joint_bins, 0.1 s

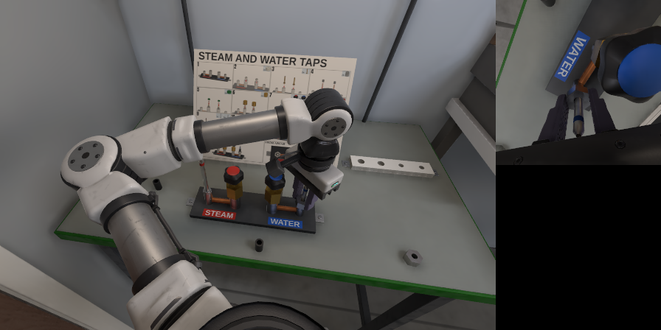R joints -55 93 76 130 78 99 150, 591 -63 70, 0 0 -100, 73 68 0, 28. Torso joints 573. Base. Head 8 46. Camera 250 12 515, 69 10 -72, 15 -99 0

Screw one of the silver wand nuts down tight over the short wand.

128 128 128 128 128 128 128 100 128 128 128 128 128 128
